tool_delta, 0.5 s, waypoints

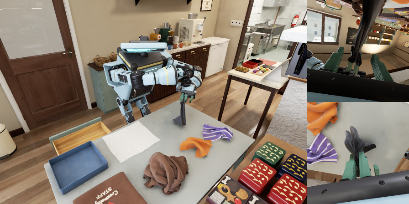R 212 589 1001, 0 100 1, -92 0 38, 8. L 235 618 1061, -39 5 -92, 92 1 -39, 62. Base. Camera 1649, 0 51 86, 100 0 0

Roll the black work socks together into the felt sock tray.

R474500500500500500498 L500500500500500500520 B500500500
